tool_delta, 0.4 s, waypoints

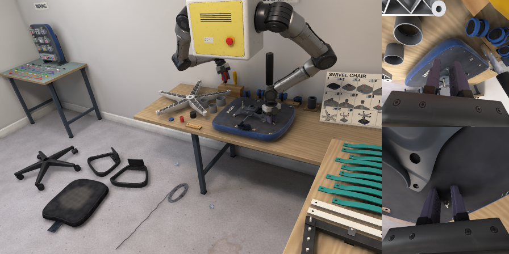R 358 924 1484, 2 100 -7, 96 0 28, 22. L 147 812 1936, 27 91 -30, 96 -29 -1, 20. Base. Camera 1640, -7 52 85, 99 14 0

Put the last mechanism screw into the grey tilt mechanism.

R497498505500500497494 L500500500 B500500500
